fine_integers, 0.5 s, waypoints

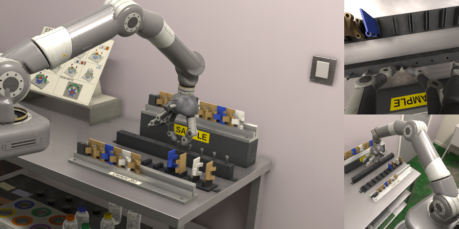R 752 25 89, -1 7 -100, -3 100 7, 25, tips 0 -25 176, 30 124 157, 0 23 178, -30 125 157. Base. Camera -623 -1370 775, 66 69 -29, 74 -67 8
75218,2490,8925,550,-31321,-1122,2477,0,-2532,17623,3034,12445,15723,0,2275,17806,-3034,12496,15653,0,0,0

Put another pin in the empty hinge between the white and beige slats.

75218,2490,8925,530,-31357,-1127,1404,0,-1932,17623,3034,12452,15715,0,1775,17807,-3034,12462,15679,38,0,-2
